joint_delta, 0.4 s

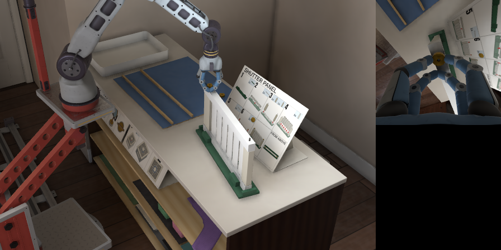R joints 42 30 99 0 51 -6, 651 -377 267, -1 0 -100, 81 -59 -1, 19, tips 18 -17 145, 18 19 146, -18 3 145, -18 -6 146. Torso joints 494. Base. Camera -586 -1760 1404, 51 63 -58, 78 -63 0

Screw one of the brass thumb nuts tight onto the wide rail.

R500496506501498596485t501524488i497463479m500465474r500535475 B500500500
